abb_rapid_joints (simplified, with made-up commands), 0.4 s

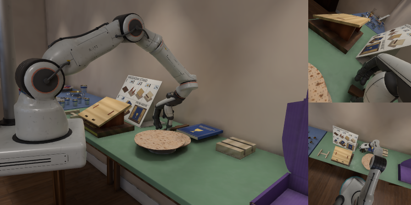R joints -21 54 73 -116 -73 85, 602 356 34, -2 1 -100, -38 93 1, 44, tips 21 34 177, 34 100 178, 9 100 178, -14 57 94, -30 55 85. Torso joints 530. Base. Camera 169 -770 419, 31 93 -20, 95 -31 4
MoveAbsJ [-21.0,54.4,73.3,-115.7,-73.2,84.6], v10, fine, tool0;
g_MoveTo 44.5;
Set_thumb [20.8,33.8,176.8];
Set_index [34.0,99.6,178.4];
Set_middle [8.7,99.6,178.1];
Set_ring [-14.3,57.0,93.7];
Set_little [-30.3,55.3,84.6];
Set_torso [530.1];
Set_base [0.0,0.0,0.0];

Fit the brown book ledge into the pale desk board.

MoveAbsJ [-21.0,55.7,73.1,-115.6,-72.0,83.1], v40, fine, tool0;
g_MoveTo 44.3;
Set_thumb [20.9,33.8,176.8];
Set_ring [-14.4,57.1,93.8];
Set_little [-29.9,55.3,84.2];
Set_base [0.1,0.1,0.0];
